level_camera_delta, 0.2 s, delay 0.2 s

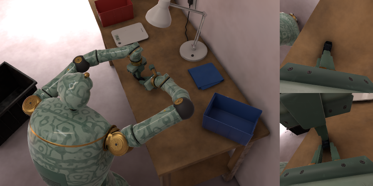R -89 1232 963, -59 59 56, 69 0 72, 24. L -115 1220 990, 0 100 0, 70 0 72, 0. Camera 2053, -7 81 58, 100 9 0

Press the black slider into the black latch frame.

R501502501500500500493 L500498500499500501500
